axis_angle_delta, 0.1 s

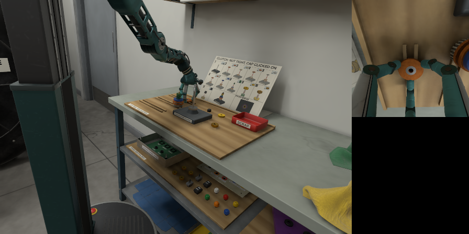R 465 394 31, -1 0 -100, -100 1 1, 51, tips 0 -33 152, 30 17 152, -29 17 152. Base. Camera 153 -738 398, 20 90 -38, 98 -19 6

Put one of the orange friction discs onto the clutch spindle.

position: 0.0 0.0 0.0; rotation: 0.30 0.95 -0.03 0.1; gripper: 3.5; thumb: 0.0 1.0 -0.4; index: -1.4 -0.8 -0.5; middle: 1.4 -0.8 -0.5
base: 0.0 0.0 0.0
